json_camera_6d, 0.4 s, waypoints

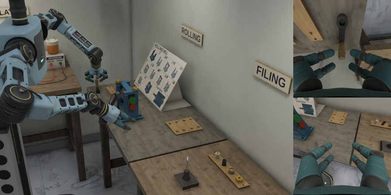R -86 99 1413, 61 37 70, 61 34 -71, 47, tips 19 -31 131, 19 32 131, -19 31 131, -19 -31 131. L -314 -106 2116, -9 64 76, -98 10 -20, 29, tips 19 23 109, 19 -23 109, -19 -23 109, -19 23 109. Base. Camera 1681, 0 -90 -44
{"right": {"position": [-0.086, 0.099, 1.413], "rotation": [0.506, -0.862, 0.019, 0.610, 0.343, -0.715], "gripper": 0.047, "thumb": [0.019, -0.031, 0.131], "index": [0.019, 0.032, 0.131], "middle": [-0.019, 0.031, 0.131], "ring": [-0.019, -0.031, 0.131]}, "left": {"position": [-0.314, -0.106, 2.116], "rotation": [0.204, 0.760, -0.617, -0.975, 0.102, -0.197], "gripper": 0.029, "thumb": [0.019, 0.023, 0.109], "index": [0.019, -0.023, 0.109], "middle": [-0.019, -0.023, 0.109], "ring": [-0.019, 0.023, 0.109]}, "base": [0.000, 0.000, 0.000]}

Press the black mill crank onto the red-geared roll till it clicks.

{"right": {"position": [-0.086, 0.099, 1.414], "rotation": [0.506, -0.862, 0.017, 0.610, 0.344, -0.714], "gripper": 0.047, "thumb": [0.019, -0.032, 0.131], "index": [0.019, 0.032, 0.131], "middle": [-0.019, 0.031, 0.131], "ring": [-0.019, -0.031, 0.131]}, "left": {"position": [-0.312, -0.068, 2.131], "rotation": [0.201, 0.765, -0.612, -0.975, 0.096, -0.199], "gripper": 0.029, "thumb": [0.019, 0.023, 0.109], "index": [0.019, -0.023, 0.109], "middle": [-0.019, -0.023, 0.109], "ring": [-0.019, 0.023, 0.109]}, "base": [0.000, 0.000, 0.001]}
